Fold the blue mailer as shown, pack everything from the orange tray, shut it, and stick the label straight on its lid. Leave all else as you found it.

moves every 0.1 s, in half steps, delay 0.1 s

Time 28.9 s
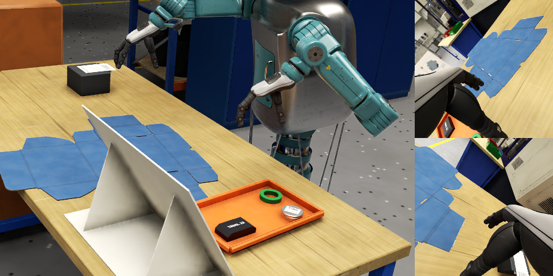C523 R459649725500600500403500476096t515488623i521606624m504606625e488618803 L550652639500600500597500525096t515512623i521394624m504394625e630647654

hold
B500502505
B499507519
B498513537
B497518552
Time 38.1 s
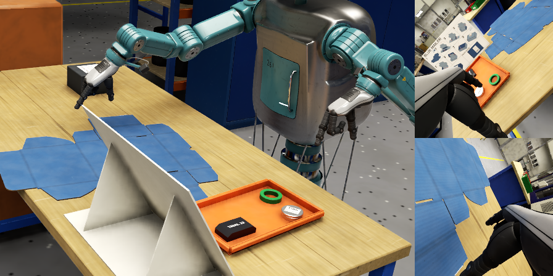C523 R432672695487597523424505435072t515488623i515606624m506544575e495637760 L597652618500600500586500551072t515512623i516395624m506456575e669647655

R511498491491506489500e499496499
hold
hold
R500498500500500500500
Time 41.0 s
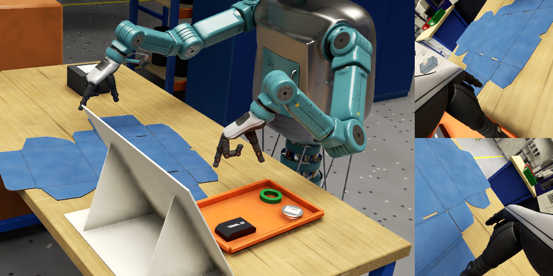C523 R435671693497599516421507439072t515488623i515606624m506544575e495636759 L533670614516599500598484512072t515512623i516395624m506456575e604658636

L456480503484512491500
L467482500487508493500
L477486501490506496500
L486490501494504497500
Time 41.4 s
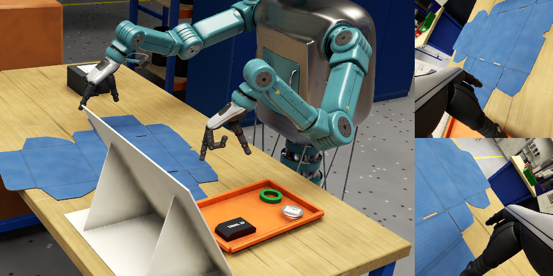C523 R435671693497599516421507439072t515488623i515606624m506544575e495636759 L527667613521597490598480508072t515512623i516395624m506456575e597654635

hold
L497500500
hold
L500500500
hold
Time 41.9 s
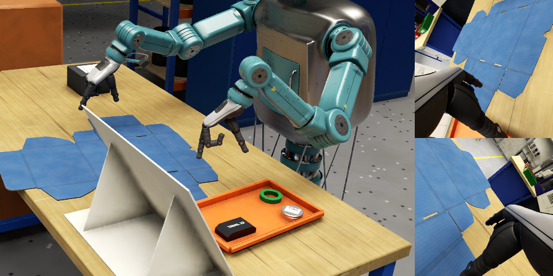C523 R435671693497599515421507439072t515488623i515606624m506544575e495636759 L525666614522597488598479507072t515512623i516395624m506456575e595653635

Rt500503501i500497501 Lt500497501i499508502
R500504500t500508501i500492501 L500504500t500492501i499514501
R500510500t500511501i500489501 L500512500t500489501i500515501
R500518500t500512500i500488500 L501522499t500488501i500511500
R501524499t500511500i500487500 L501528499t500489500i500505500
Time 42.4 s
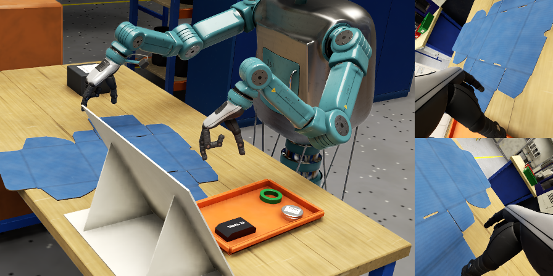C523 R435672693497599515421507439057t515498624i516595625m506544575e495637759 L525668614522597488598479507054t515502624i515410625m506456575e595654635

R500530497t500512500i500489500 L501532499497500500500t500489500i500505500
R499532499t500507500i500494500 L500536500t500491500i500504500
R499530499t500501500i500499500 L500538500t500496500i500504500
R500528500t500508500i500491500m500500498 L499536499t500501500i500500499
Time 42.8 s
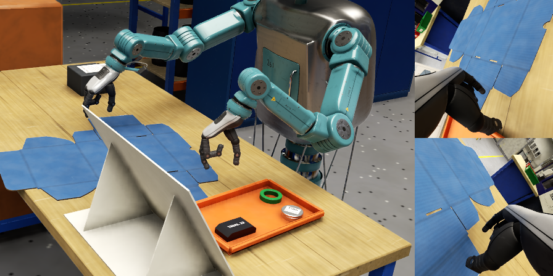C523 R435678692497599516421507439039t515509624i516583625m506544575e496639759 L526675613522597487598479507039t515490625i515416626m506456575e598656636

R500524500t500502500i500499500m500500499 L500532497t500493499i500509499m500500498
R500520500t500506500i500494500 L500526500t500499500i500501500m500500499
R500516500t500499500i500503500m500500501 L501522501t500494499i500506500
R500514500 L500518500t500501500i500497500m500500501
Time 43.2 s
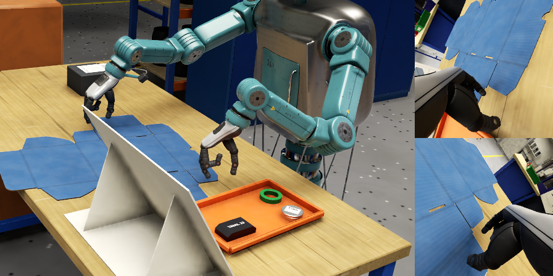C523 R435683692497599516421507439032t515514624i516578625m506544574e496640759 L525681613522597487598479507034t515487624i515421625m506456573e600659638

R500514500 L500516500i500497500
R500514500 L500516500
R500514500 L500516500
R500512500 L500514500
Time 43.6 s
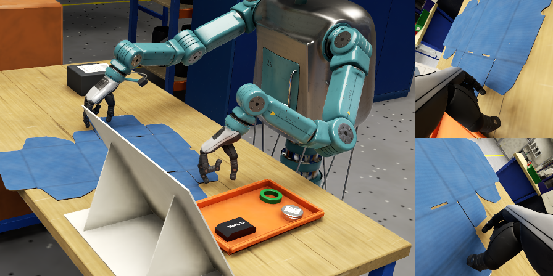C523 R435686692497599515421507439035t515512624i516581625m506544574e497641759 L526685613521597487598479507035t515487624i515419625m506456574e601661639

R500508500 L500510500
R500506500 L500506500
hold
Ri500501500 L500506500i500499501
hold
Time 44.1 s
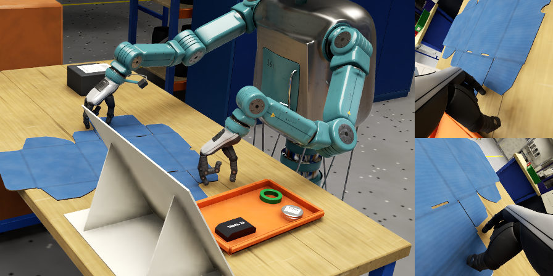C523 R435687692496599515421506439035t515512624i515581625m506544574e497641759 L525685613521597487598480507035t515488624i515420626m506456574e601661639

hold
Ri500502501
R503506500 L497506500i501497500
R506506500 L496506502
R510504498i500503500 L489504503
R515504495 L485504505
R517504494 L483502506i500495500
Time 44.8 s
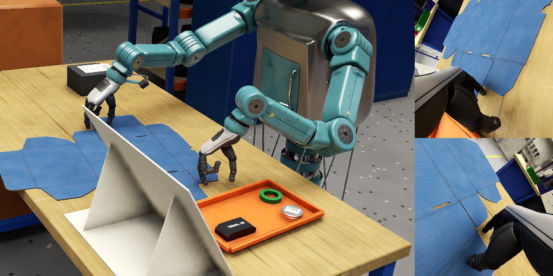C523 R436687692496599515421506439036t515512624i514583626m506544574e497642759 L524685613521597487598480507034t515488624i515420625m506456574e600661639

R517502494i501499500 L485502508
R511502500 L490502507i500495500
R507502507i501498500 L499502510
R506502517i501497500 L506504520
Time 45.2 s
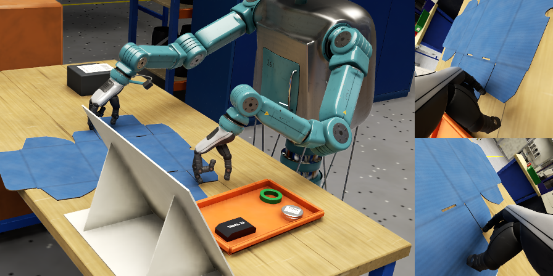C523 R439687691496599515421506439037t516512624i515584626m506544574e498644760 L522685614521597487598480507036t515488624i515418625m506456574e598661640

R510502525500498497500 L512504528
R513502533 L516504539
R516502542i501497500 L519504545501498499500i501499500
R517502546500498500500 L522504550i501500500
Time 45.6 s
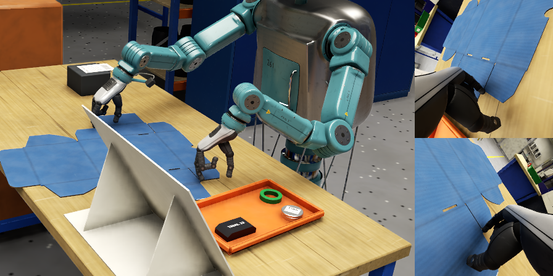C523 R440687696497599515422507438036t516512624i515583626m506544574e497649765 L524685620521597487598480507037t515488624i515416625m506456574e600663641

R519502547 L522504553
R519502547501498499500 L522504553501500499500i501500500
R517502546i500498500 L523504554i501500500
R516502547501498499500 L523504554501498499500
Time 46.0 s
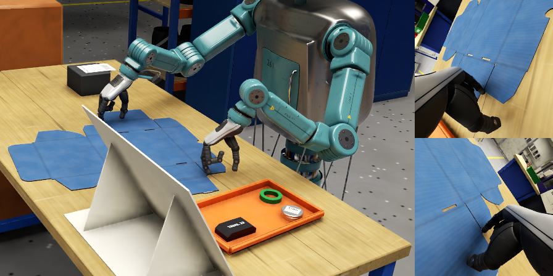C523 R444687705496599515422506437036t516512624i516582625m506544574e497657775 L528685630521597487598480508036t515488624i515417625m506456574e604666643

R516502547 L522502553i501500501
R516502547 L522502553i501501501
R517502546501498499500 L523504554
R518502549 L523504554501498499500
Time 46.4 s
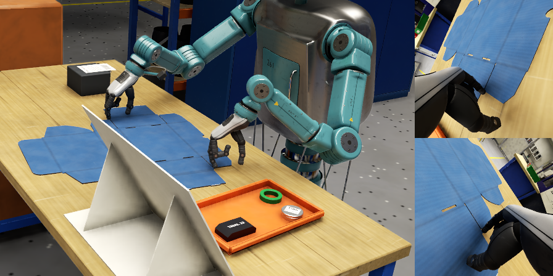C523 R448687715496599515423506436035t515512624i515581625m506544574e498662785 L532685640521597487598480509036t515488624i515417626m506456574e608669646

R516502547 L523504554
R516502547 L521504554e511502502
R513502545501498499500 L522504550e514492491
R501502534 L525504531e519488485
